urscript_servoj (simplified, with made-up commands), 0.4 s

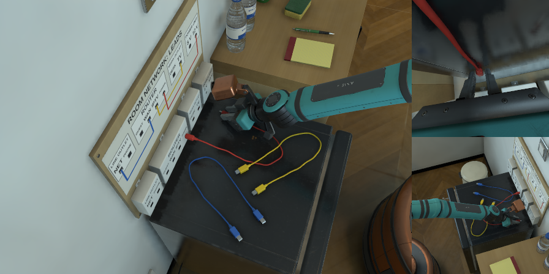R joints 4 20 111 -90 9 98, 919 -89 17, 74 -20 -64, 26 96 0, 22. Camera 756 530 976, 19 -47 -86, -96 -27 -6
servoj([0.0634, 0.3440, 1.9288, -1.5710, 0.1546, 1.7031])
rq_move(203)

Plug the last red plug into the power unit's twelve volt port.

servoj([0.0642, 0.3274, 1.9329, -1.4241, 0.1539, 1.5563])
rq_move(255)
